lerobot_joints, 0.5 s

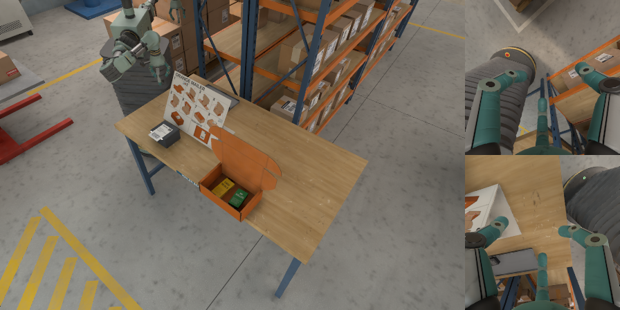R joints 144 83 -116 134 -115 133 84, 278 -379 990, 0 0 -100, -18 98 0, 79, tips 0 -68 146, 32 19 146, -32 19 147. L joints 99 98 -67 136 -126 146 33, 222 434 978, 0 0 -100, 64 77 0, 77, tips 0 66 146, 32 -18 146, -32 -19 146. Torso joints 266. Base. Camera 797 -1774 1952, -3 64 -76, 100 7 1
{"right_j1.pos": 144.3, "right_j2.pos": 82.7, "right_j3.pos": -116.4, "right_j4.pos": 134.0, "right_j5.pos": -114.7, "right_j6.pos": 132.6, "right_j7.pos": 84.1, "right_grip.pos": 56, "right_thumb_x.pos": 0.0, "right_thumb_y.pos": -67.9, "right_thumb_z.pos": 146.4, "right_index_x.pos": 32.4, "right_index_y.pos": 18.9, "right_index_z.pos": 146.1, "right_middle_x.pos": -32.5, "right_middle_y.pos": 18.7, "right_middle_z.pos": 146.6, "left_j1.pos": 98.5, "left_j2.pos": 98.4, "left_j3.pos": -66.6, "left_j4.pos": 136.3, "left_j5.pos": -125.9, "left_j6.pos": 146.5, "left_j7.pos": 33.2, "left_grip.pos": 54, "left_thumb_x.pos": 0.0, "left_thumb_y.pos": 65.8, "left_thumb_z.pos": 146.3, "left_index_x.pos": 32.0, "left_index_y.pos": -18.4, "left_index_z.pos": 146.2, "left_middle_x.pos": -32.3, "left_middle_y.pos": -18.6, "left_middle_z.pos": 146.3, "t1.pos": 266.1, "forward.pos": 0.0, "left.pos": 0.0, "turn_left.pos": 0.0}

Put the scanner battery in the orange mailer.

{"right_j1.pos": 144.4, "right_j2.pos": 82.9, "right_j3.pos": -116.4, "right_j4.pos": 134.0, "right_j5.pos": -114.9, "right_j6.pos": 132.8, "right_j7.pos": 83.8, "right_grip.pos": 56, "right_thumb_x.pos": 0.0, "right_thumb_y.pos": -67.8, "right_thumb_z.pos": 146.7, "right_index_x.pos": 31.8, "right_index_y.pos": 18.7, "right_index_z.pos": 146.0, "right_middle_x.pos": -32.7, "right_middle_y.pos": 18.5, "right_middle_z.pos": 146.6, "left_j1.pos": 98.6, "left_j2.pos": 98.4, "left_j3.pos": -66.5, "left_j4.pos": 136.5, "left_j5.pos": -125.9, "left_j6.pos": 146.7, "left_j7.pos": 33.3, "left_grip.pos": 54, "left_thumb_x.pos": 0.0, "left_thumb_y.pos": 65.5, "left_thumb_z.pos": 146.3, "left_index_x.pos": 31.9, "left_index_y.pos": -18.4, "left_index_z.pos": 146.1, "left_middle_x.pos": -32.6, "left_middle_y.pos": -18.7, "left_middle_z.pos": 146.3, "t1.pos": 266.1, "forward.pos": 68.4, "left.pos": 95.2, "turn_left.pos": -1.2}
